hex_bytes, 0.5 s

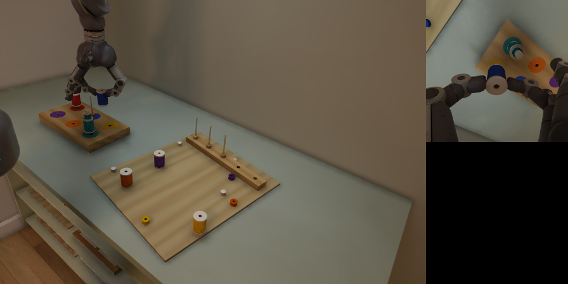R -328 432 923, 0 100 0, -100 0 7, 27, tips 0 -27 157, 30 95 176, 0 24 160, -30 94 176. Base. Camera 606, 5 53 84, 100 -8 0

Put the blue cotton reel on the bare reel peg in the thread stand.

3F8B8C7A58038034D2EAF800800800800800800800800800800800800800800800
